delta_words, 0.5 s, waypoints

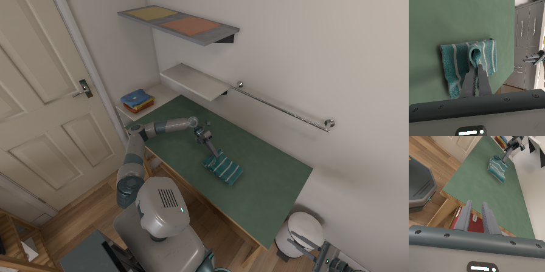R 418 919 230, -55 47 69, 48 -51 72, 26. L 89 929 701, 57 64 -51, 48 -76 -43, 7. Base. Camera 995, 1 73 68, 100 -2 0

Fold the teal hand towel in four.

R right 1 down 1 tipaway 0 L left 5 down 7 away 4 tipnear 1 tipright 1 close 1
